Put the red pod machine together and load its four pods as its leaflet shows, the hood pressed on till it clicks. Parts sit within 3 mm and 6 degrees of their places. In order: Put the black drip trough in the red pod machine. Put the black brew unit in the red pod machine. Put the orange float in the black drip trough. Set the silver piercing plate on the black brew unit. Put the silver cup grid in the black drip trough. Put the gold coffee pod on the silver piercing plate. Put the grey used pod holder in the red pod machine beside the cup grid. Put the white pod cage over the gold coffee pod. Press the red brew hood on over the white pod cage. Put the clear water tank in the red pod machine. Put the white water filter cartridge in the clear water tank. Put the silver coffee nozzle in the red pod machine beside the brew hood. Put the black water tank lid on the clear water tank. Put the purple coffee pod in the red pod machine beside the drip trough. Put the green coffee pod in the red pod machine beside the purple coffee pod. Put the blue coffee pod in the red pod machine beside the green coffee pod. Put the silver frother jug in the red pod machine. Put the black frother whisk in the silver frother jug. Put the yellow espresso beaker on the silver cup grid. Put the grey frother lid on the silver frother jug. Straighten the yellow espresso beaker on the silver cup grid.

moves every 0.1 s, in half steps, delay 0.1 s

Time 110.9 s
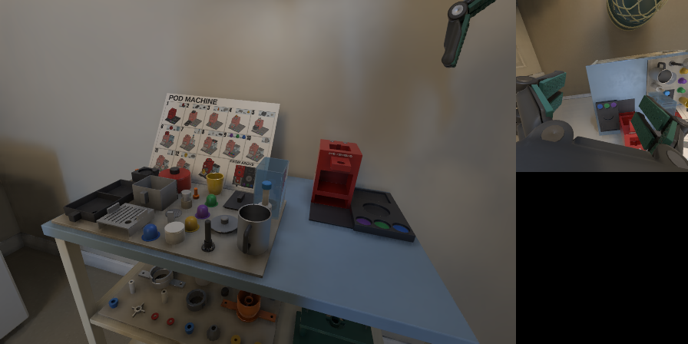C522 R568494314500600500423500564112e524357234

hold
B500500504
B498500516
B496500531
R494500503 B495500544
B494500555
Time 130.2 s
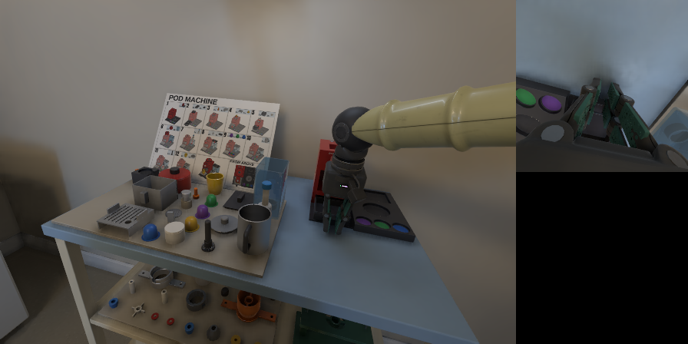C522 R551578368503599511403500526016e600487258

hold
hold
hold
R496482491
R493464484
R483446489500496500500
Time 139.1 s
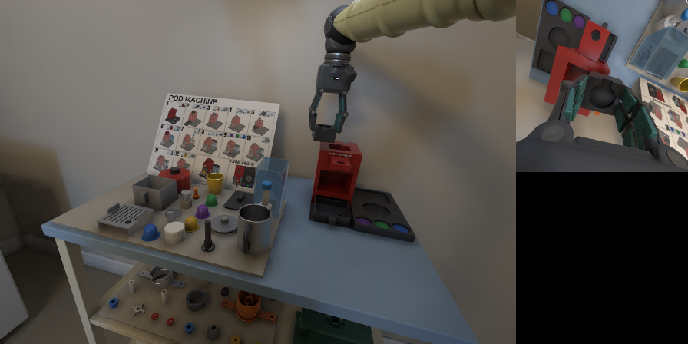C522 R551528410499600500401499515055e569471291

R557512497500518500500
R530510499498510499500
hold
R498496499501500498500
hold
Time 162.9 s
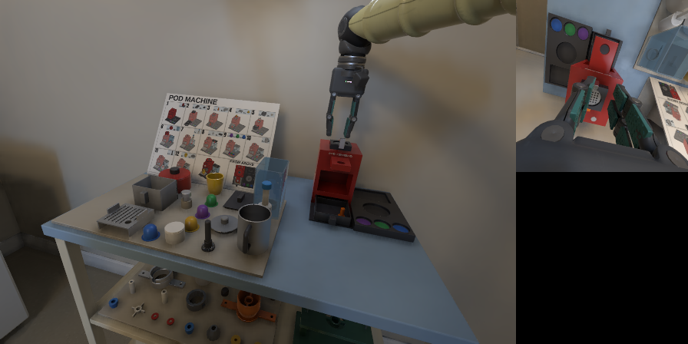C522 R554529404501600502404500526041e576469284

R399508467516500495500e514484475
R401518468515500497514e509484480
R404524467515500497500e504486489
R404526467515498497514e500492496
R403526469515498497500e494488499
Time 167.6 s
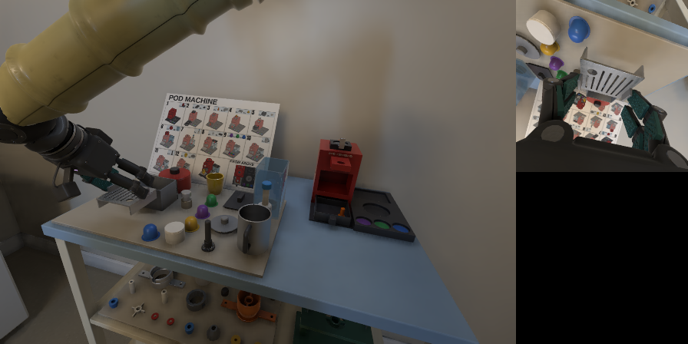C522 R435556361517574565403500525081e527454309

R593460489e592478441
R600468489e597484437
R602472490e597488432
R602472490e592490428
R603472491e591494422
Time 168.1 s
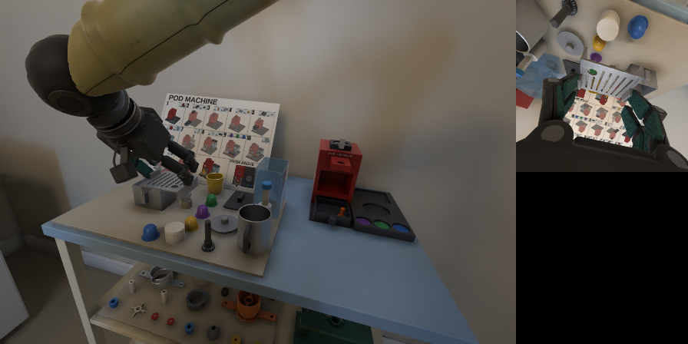C522 R461546358516574565403499525081e552449292

R603472491e588500419
R602472492e586506415
R601474494e582510413
R603480495500500500500e575516414
R605488496e573524413
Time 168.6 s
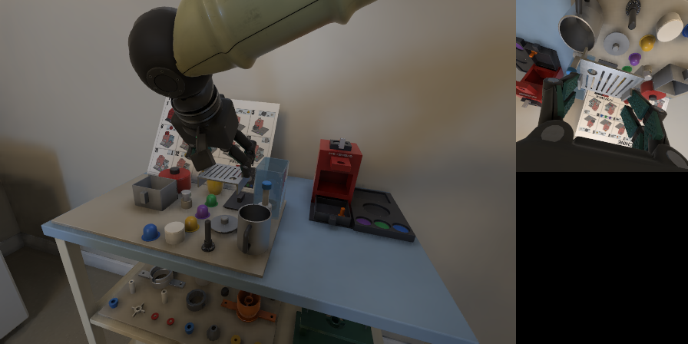C522 R490539356516574565403499525081e577450269

R606494499e569532417
R605498503e562534420
R605502505e556538423
R604508507
R599524511
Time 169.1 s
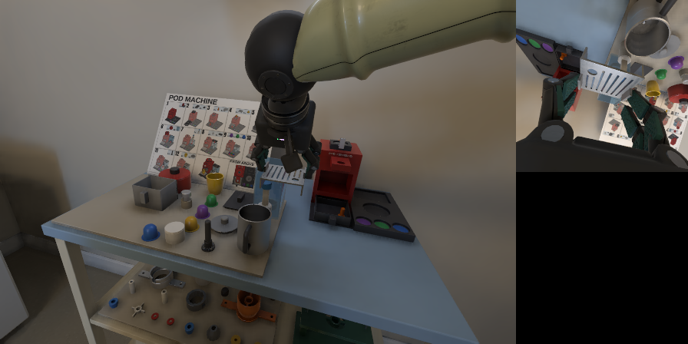C522 R520538357516574565403499524081e596459246

R593540514
R583554519
R578562525e524550481
R569566531
R560566536
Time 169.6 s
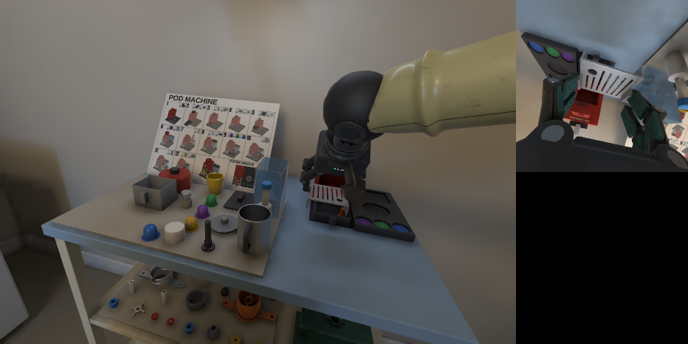C522 R544552362516574565403499525081e605471235

R541552538
R524534543
R515516556
R513506567
R514504565
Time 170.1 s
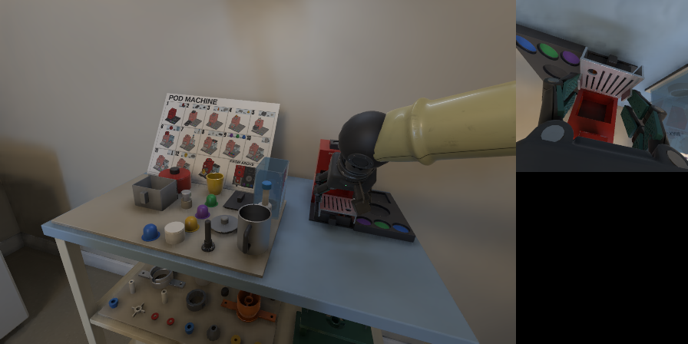C522 R554563376516574565403499525081e604475241

R510502556
R505498532
hold
hold
R498498499
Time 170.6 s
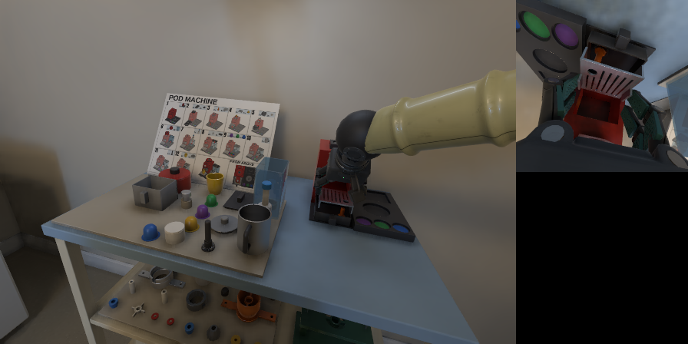C522 R556564385516574565403499525081e600474250

hold
hold
hold
R496498500
hold
hold
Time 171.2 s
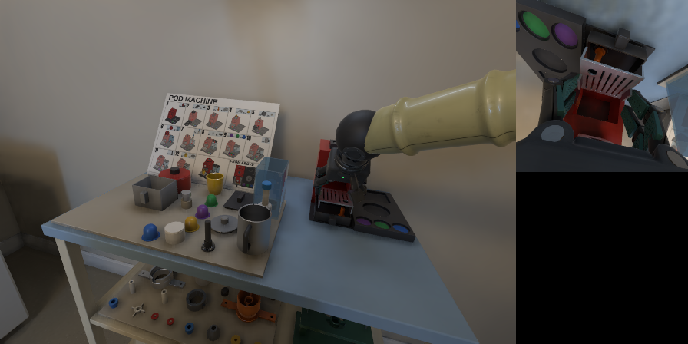C522 R556564386516574565403499525081e600474250

hold
R501506503
R502514508497500501500
R502516505
R499514502
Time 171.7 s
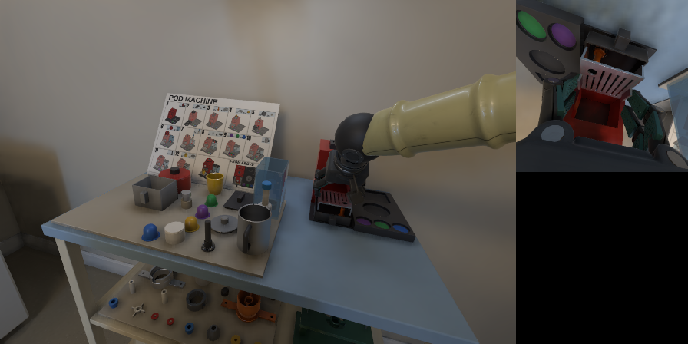C522 R556566387516575564403499525081e599474252

R498508499
hold
hold
R500498500e505508496
R501490498
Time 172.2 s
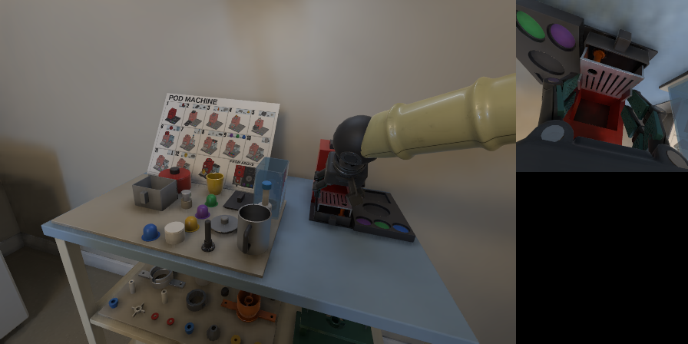C522 R556566387516575565403500524081e599474253

R501490498
R498492499
hold
hold
R497508501498500499500
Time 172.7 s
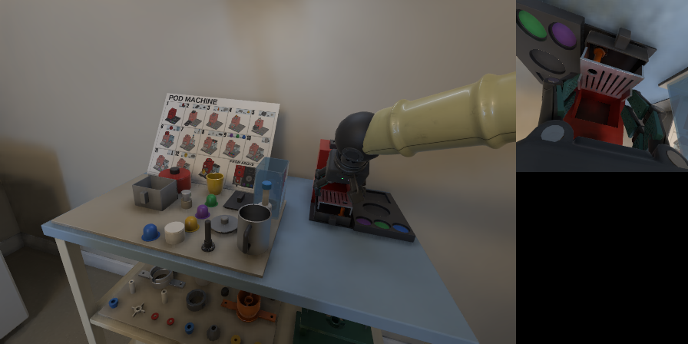C522 R556565386516575564403499525081e600475251

R496514500
R497510501
hold
hold
R498498499
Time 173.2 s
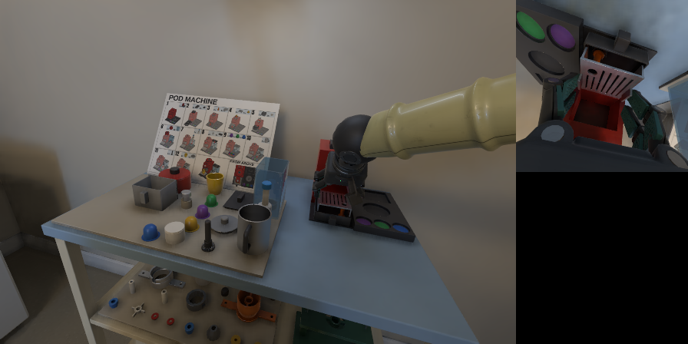C522 R556566387517575564403500525081e599475253

R498490499
R500490500499500502500
R500492500
hold
hold
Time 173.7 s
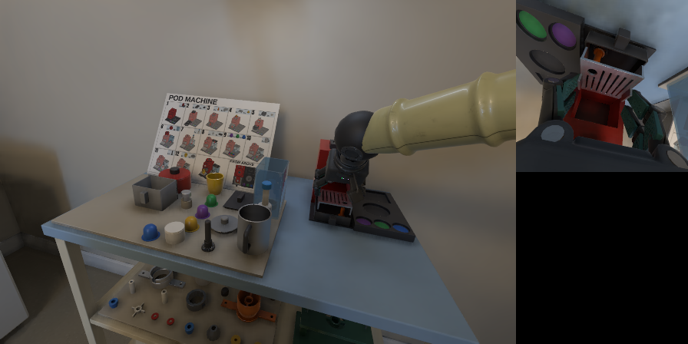C522 R556565386516576564403499525081e599474252

R497508501
R495514502
R496510503
hold
hold
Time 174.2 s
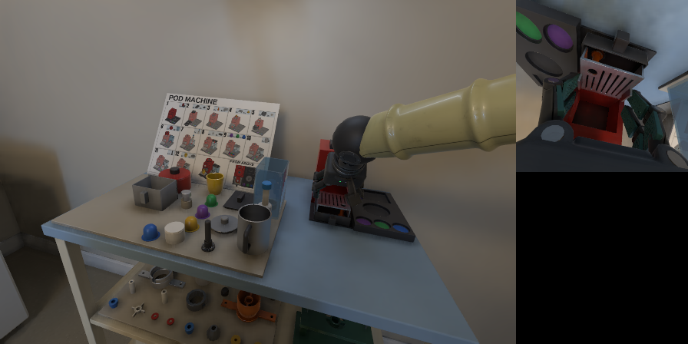C522 R556567387516576564403500525081e599475253

R499508497
R499518497
R500520500
R499514502
R497506501
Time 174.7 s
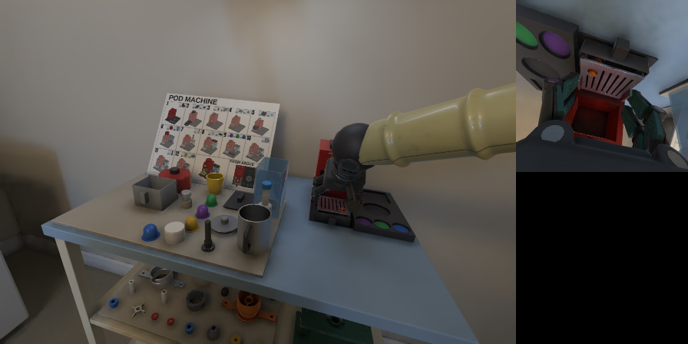C522 R556571387516576564403500525081e599476254

hold
hold
R500500500499500502512
hold
hold
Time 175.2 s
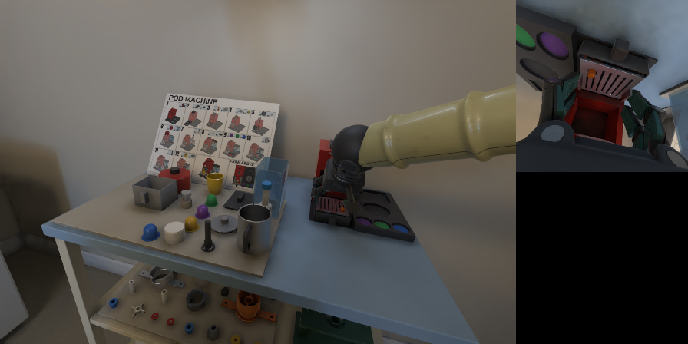C522 R556571387516576564403499525085e599477254

R498500499
hold
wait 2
R496484486
R491468470
R487464449
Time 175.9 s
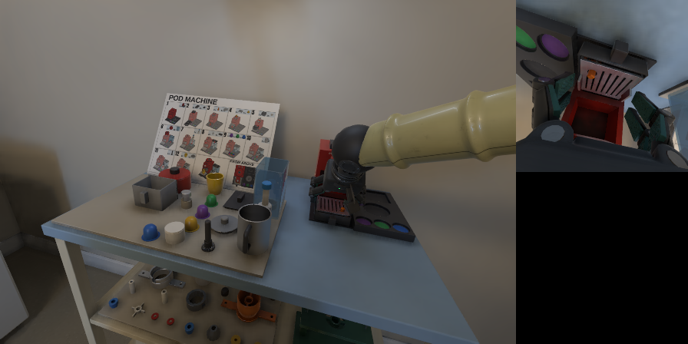C522 R556570386515576563403499525093e599476253

R482472433
R479476431498500499500e520500447
R476476436496500500490e516500454
R460462453492502502500
R443446471486504504477
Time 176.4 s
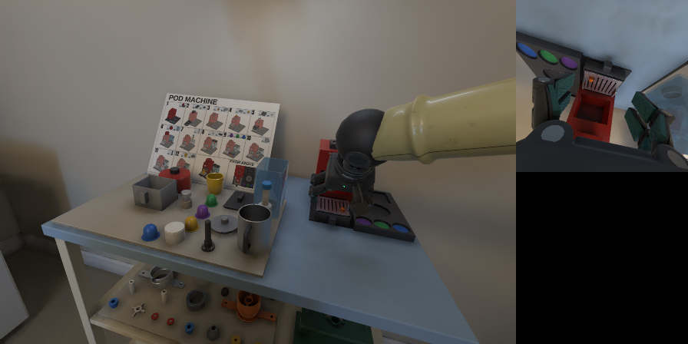C522 R551562369515576563403499525093e604475240

R427438480482504504500
R416436486479504505482
R408450488477506505500e453440556
R400470491476506507480e447450567
R392490493475506509500e441460577
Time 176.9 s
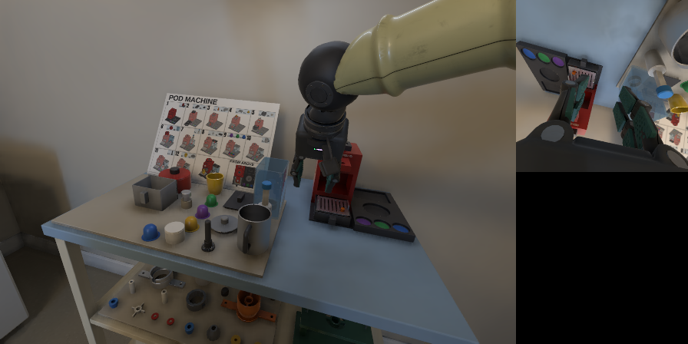C522 R531547363514586550404499529054e596460247

R388502496475506509493e436466583
R388510496475506509500e433474584
R390512496475506509500e434482582
R392516497474506511500e434492582
R393520500474506511500e435502581
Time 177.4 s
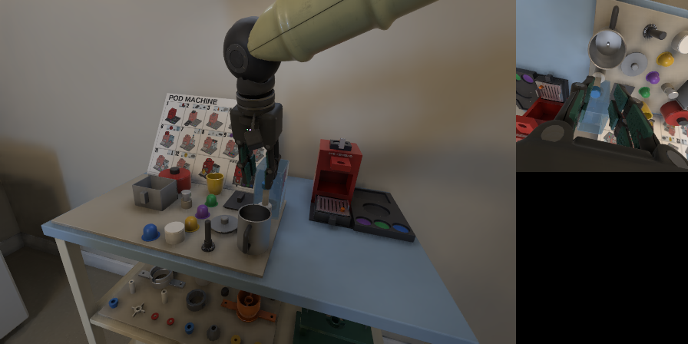C522 R501547361510596527406500535035e579451268

R395534499476506510500e436514579
R402546501479506509500e440524576
R410556501481506510500e447534571
R425564500484504509500e455540562
R452564501490502506500e470538545
